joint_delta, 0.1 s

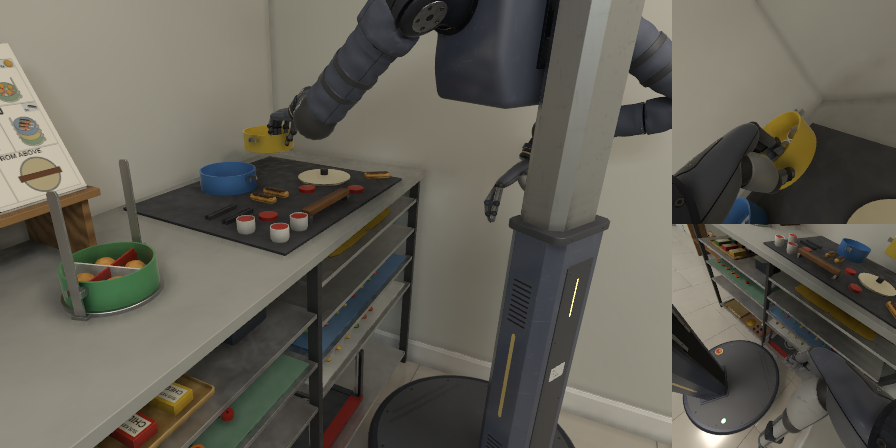R joints -52 30 1 130 49 -63 -34, 119 -201 810, -38 7 -92, 63 74 -21, 96, tips 15 -12 123, 21 106 124, 4 106 125, -13 107 122, -28 104 102. L joints 43 11 -43 63 -6 -46 51, 746 121 917, 36 2 -93, -93 -5 -36, 0, tips 16 -39 125, 22 -55 126, 4 -52 124, -12 -52 122, -27 -61 110. Torso joints 798. Base. Camera -576 800 1253, 77 -51 -39, -55 -84 0

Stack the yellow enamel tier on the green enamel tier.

R499500500500500501499500t500500500i500500500m500500500r500500500l500500500 L513518511570534437466499t501480493i499511496m500502499r501504498l499501500 B500500500
